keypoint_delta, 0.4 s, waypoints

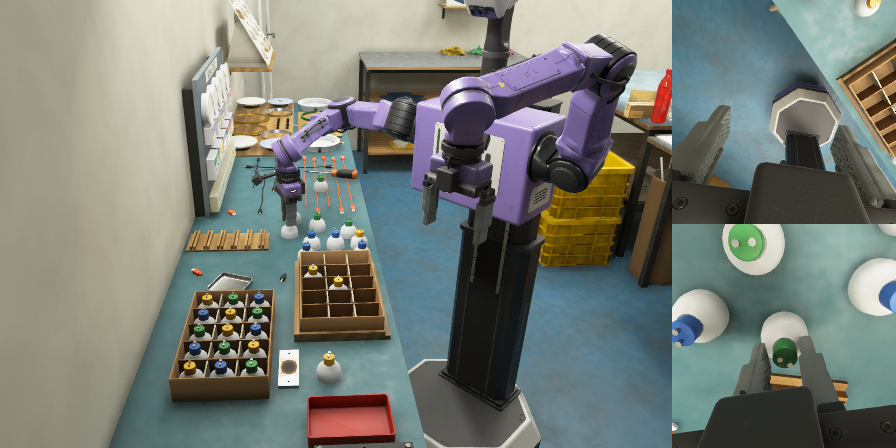R -130 726 1509, 0 100 0, 38 0 -92, 29. L 208 440 892, 0 100 0, -70 0 71, 94. Base. Camera 778, 0 44 90, 100 -1 0

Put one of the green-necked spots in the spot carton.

R500489500504499489496499511 L500500500 B500500500
